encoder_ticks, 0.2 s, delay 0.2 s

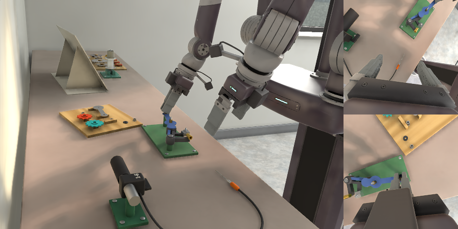R joints 7 -8 68 113 1 -17 1, 356 -225 72, 42 -5 -91, -15 -99 -1, 8. L joints 8 0 35 118 48 36 68, 350 132 171, 8 -42 -90, -90 -43 13, 94. Torso joints 747. Base. Camera 718 709 419, -36 -87 -34, -93 35 7
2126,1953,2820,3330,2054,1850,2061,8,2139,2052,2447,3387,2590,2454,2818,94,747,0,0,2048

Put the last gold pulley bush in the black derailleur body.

2126,1954,2821,3329,2055,1849,2061,20,2139,2052,2446,3387,2590,2454,2818,94,747,0,0,2048
